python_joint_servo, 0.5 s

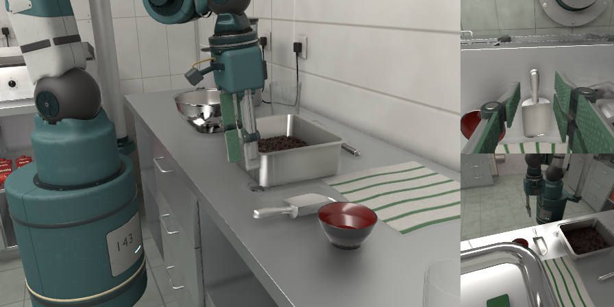R joints -3 -11 134 3 86 -39, 435 35 163, 7 6 -100, -66 75 0, 49. Torso joints 163. Camera 735 -715 460, -38 86 -34, 92 40 -4
arm.servo_j([-0.047, -0.185, 2.336, 0.053, 1.501, -0.682])
arm.gripper.move(0.049)
torso.move(0.163)

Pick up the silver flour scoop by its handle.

arm.servo_j([-0.088, 0.045, 2.586, 0.050, 1.499, -0.632])
arm.gripper.move(0.040)
